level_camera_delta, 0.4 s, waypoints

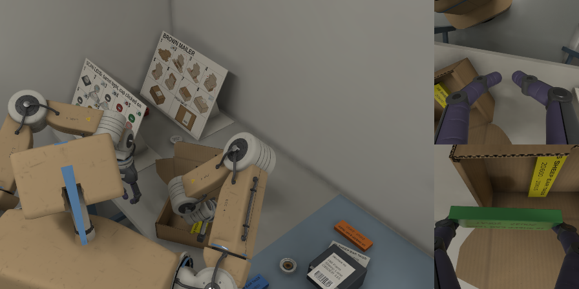R 1 1066 940, 24 75 61, -93 0 35, 114, tips 0 -67 147, 0 64 147. L -271 1052 987, 0 100 0, -79 0 61, 12, tips 0 15 146, 0 -14 147. Base. Camera 1983, 0 65 76, 100 0 0

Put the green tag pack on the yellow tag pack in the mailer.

R446508536507491498486t500519503i500470502 L499500500500500500501t500501500i500500500
